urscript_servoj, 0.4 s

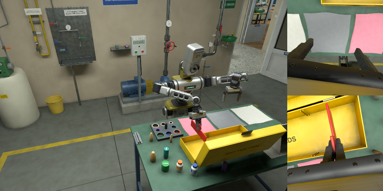R joints 121 33 -115 94 -87 68 59, 551 -152 174, 42 0 -91, 0 -100 0, 6. L joints 115 51 -85 104 -67 110 46, 391 221 252, 0 0 -100, -21 -98 0, 110. Torso joints 365. Base. Camera 1452 -807 1037, -84 23 -49, 27 96 -2
servoj([2.1052, 0.5806, -2.0032, 1.6369, -1.5104, 1.1922, 1.0262]) # right
rq_move(242) # right
servoj([2.0097, 0.8822, -1.4765, 1.8169, -1.1754, 1.9137, 0.8034]) # left
rq_move(0) # left
set_torso([0.365])
set_base([0.000, 0.000, 0.0000])

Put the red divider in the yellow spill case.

servoj([2.0151, 0.3259, -1.9549, 1.3739, -1.4883, 1.1984, 1.0311]) # right
rq_move(254) # right
